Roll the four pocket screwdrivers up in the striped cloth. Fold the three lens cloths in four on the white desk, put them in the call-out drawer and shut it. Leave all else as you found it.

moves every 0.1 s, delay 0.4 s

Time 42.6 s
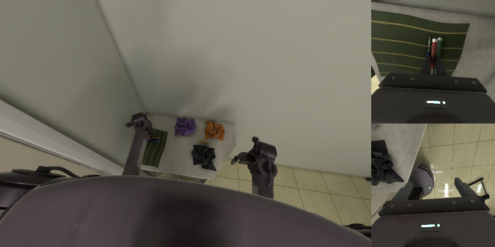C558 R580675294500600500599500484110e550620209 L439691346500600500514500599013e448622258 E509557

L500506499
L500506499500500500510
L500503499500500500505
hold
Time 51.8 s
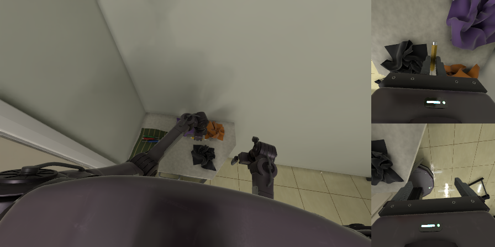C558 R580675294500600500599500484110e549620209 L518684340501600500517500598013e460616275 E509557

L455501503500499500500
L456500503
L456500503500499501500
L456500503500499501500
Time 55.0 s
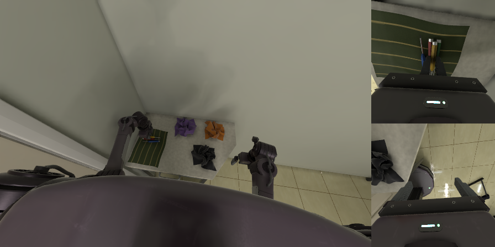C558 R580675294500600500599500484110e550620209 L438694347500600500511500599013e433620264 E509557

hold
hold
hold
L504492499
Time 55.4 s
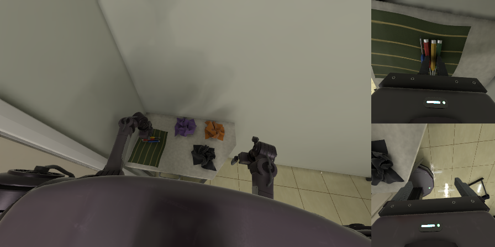C558 R580675294500600500599500484110e550620209 L438694347500600500510500599018e432620264 E509557

L509485500500500500504
L515484503
L518486505
L512492503
L504497501
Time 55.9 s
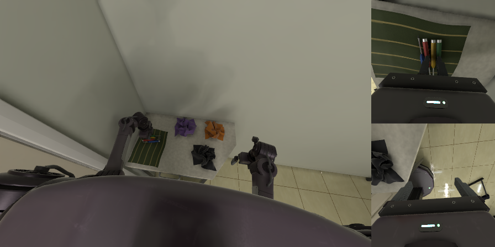C558 R580675294500600500599500484110e550620209 L439693347500600500510500599018e433620264 E509557

hold
hold
hold
hold
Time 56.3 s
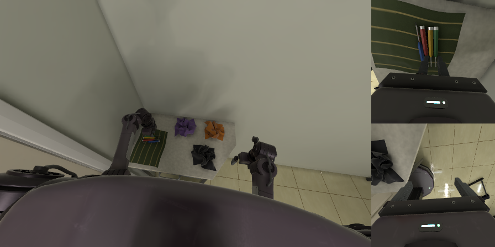C558 R580675294500600500599500484110e550620209 L444688349500600500510500599022e438620265 E509557

L500499499
L500499500
L501499502
L502500506501500499500e501499504
L502500509e504500504
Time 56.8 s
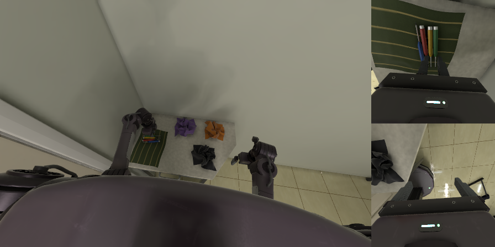C558 R580675294500600500599500484110e550620209 L445688349500600500510500599022e438620265 E509557

L502500511501500499500e506499505
L502501513502500499500e506499506
L502501515502500499500e507498507
L501501515502500499500e509498509
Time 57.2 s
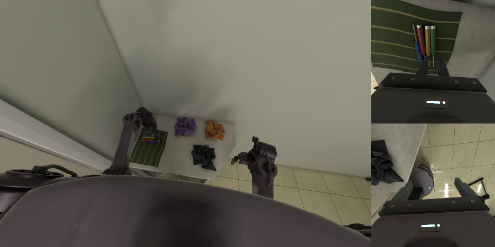C558 R580675294500600500599500484110e550620209 L445688351501600500510499599022e438620266 E509557

L500501514e509498509
L498502512501501500500e509497509
L498502510501501500500e510497509
L497502507e510497509
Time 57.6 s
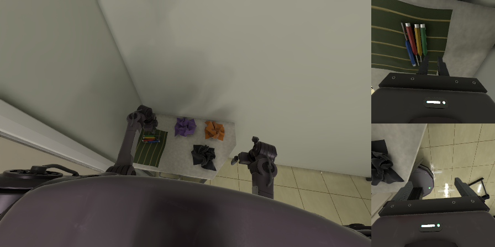C558 R580675294500600500599500484110e550620209 L446688358503600502510497599022e441620268 E509557

L497501504500501501500e510496509
L497501501500501502500e509496508
L497501499500501502500e508496508
L498501496499501502500e508496508
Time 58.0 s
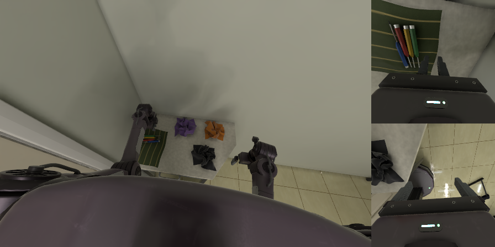C558 R580675294500600500599500484110e550620209 L445690363504600503511496599022e446618272 E509557

L498500496498501502500e506496508
L499500496e505497507
L499500495499501501500e505498505
L500500496e503498505
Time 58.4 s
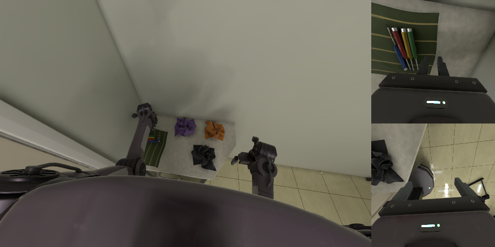C558 R580675294500600500599500484110e550620209 L444691364502600503513497599022e450617274 E509557

L500499498499500501500
L500499498
L499499499500500500500
hold
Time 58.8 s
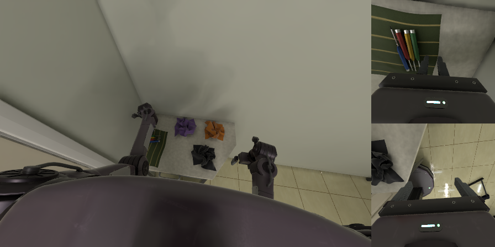C558 R580675294500600500599500484110e550620209 L444691362500600501514499599022e453616276 E509557

L500499499
L500501499
L500506498
L500510497
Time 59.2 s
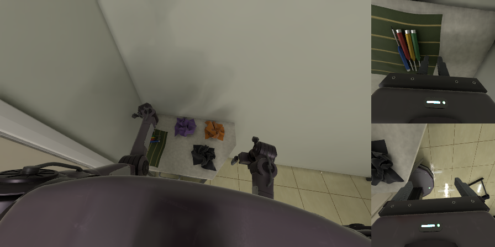C558 R580675294500600500599500484110e550620209 L443691362500600500514500599022e453616277 E509557

L500511497
L500510497
L500507498
L500504498
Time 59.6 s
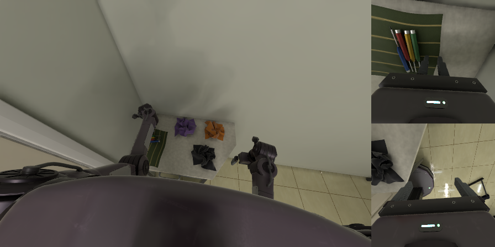C558 R580675294500600500599500484110e550620209 L444693362500600500514500599022e453616277 E509557

L500502499
L500502499
hold
hold
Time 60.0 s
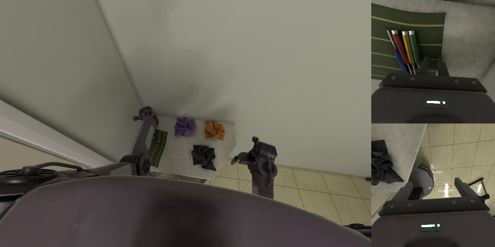C558 R580675294500600500599500484110e550620209 L443697361500600500514500599022e454616277 E509557

hold
L500501498500500500496
L500501497500500500490
L500501496500500500490
L499501495500500500490
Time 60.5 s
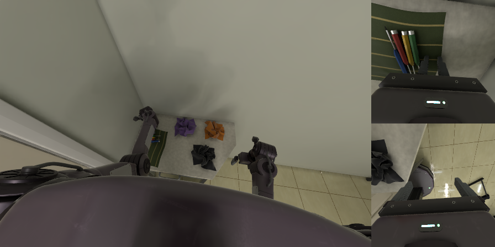C558 R580675294500600500599500484110e550620209 L443698362500600500514500599022e454615278 E509557

L499501495499500500491
L499501496
L499501496
L499501495500500500494
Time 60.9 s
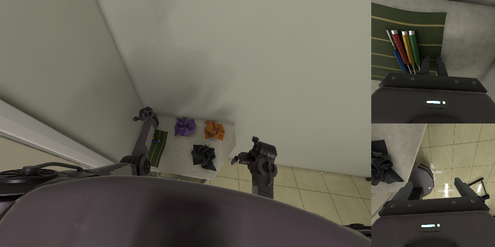C558 R580675294500600500599500484110e550620209 L443698361500600501514499599012e454616277 E509557

hold
L500501496
L500501496499500500495
hold
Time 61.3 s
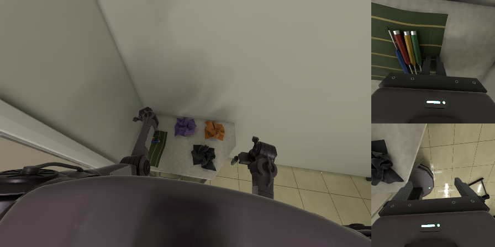C558 R580675294500600500599500484110e550620209 L443698360500600500514500599012e454616276 E509557

L499501498500500500500
hold
hold
L499499498
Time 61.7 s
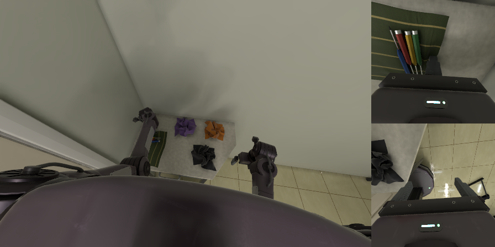C558 R580675294500600500599500484110e550620209 L443698359500600500514500599000e454617276 E509557

L499496498
L499494499
L500493499500500500518
L500493499
L500494498500500500536
L500494498
L500494498
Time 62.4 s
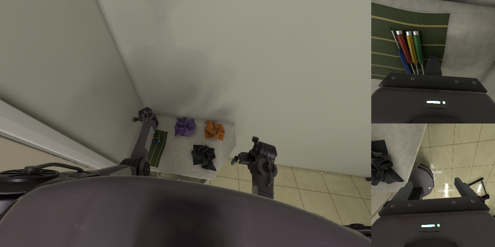C558 R580675294500600500599500484110e550620209 L443696359500600500514500599000e454617275 E509557

hold
hold
L500499499
hold
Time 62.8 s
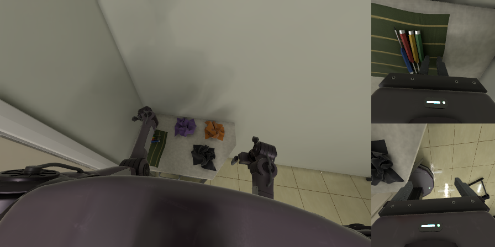C558 R580675294500600500599500484110e550620209 L443694359500600500514500599026e453617274 E509557

hold
hold
L499499499
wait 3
L499507500
